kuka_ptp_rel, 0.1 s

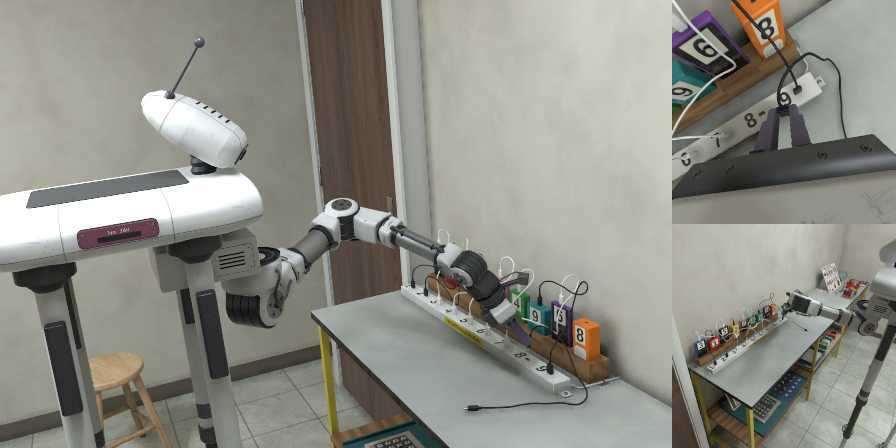R joints -40 106 101 107 -73 -54 -58, 831 -144 114, 53 -18 -83, -32 -95 0, 16. Torso joints 612. Base. Camera -45 -1393 822, 32 91 -26, 93 -35 -10

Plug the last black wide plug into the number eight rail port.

PTP_REL {A1 0.67, A2 -1.23, A3 1.23, A4 0.79, A5 7.89, A6 -3.03, A7 -8.66}
GRIP(0.1)
